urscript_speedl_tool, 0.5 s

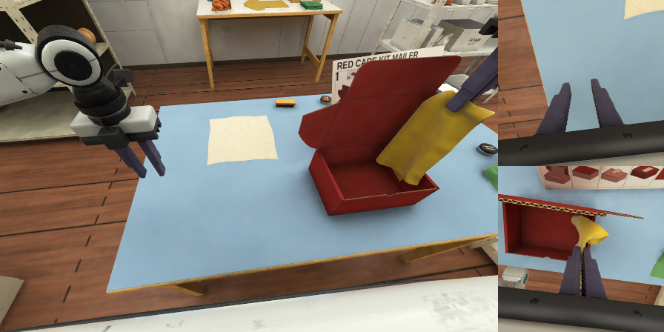R 432 214 332, 0 100 0, 99 0 13, 3. L -242 360 270, 0 100 0, 99 0 14, 35. Base. Head -6 52. Camera 488, 0 78 62, 100 0 0

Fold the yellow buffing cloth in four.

speedl(in_tool([0.003, 0.011, 0.081, 0.00, 0.00, 0.00]), a=5) # right
rq_move(251) # right
speedl(in_tool([0.000, 0.000, 0.000, 0.00, 0.00, 0.00]), a=5) # left
rq_move(186) # left
set_base([0.000, 0.000, 0.000])
set_head([0.00, 0.00])
